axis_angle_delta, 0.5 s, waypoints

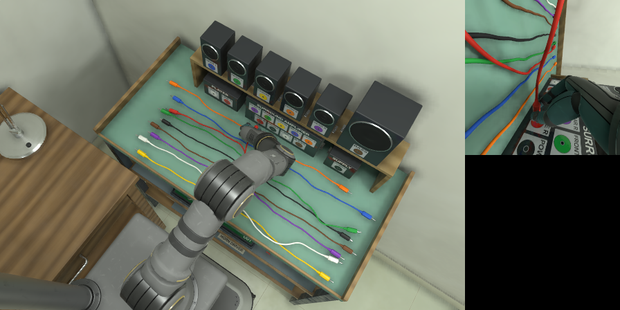R 570 77 34, 67 13 -73, -14 99 5, 2, tips 12 28 105, 14 49 106, 6 37 54. Base. Camera 111 -148 1062, 32 21 -92, 56 -83 0

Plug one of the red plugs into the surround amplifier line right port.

position: 0.1 0.1 -0.3; rotation: 0.03 0.10 1.00 4.1; gripper: 0.0; thumb: 0.2 0.9 -0.3; index: 0.1 -0.9 -0.3; middle: 0.0 0.0 0.0
base: 0.0 0.0 0.0
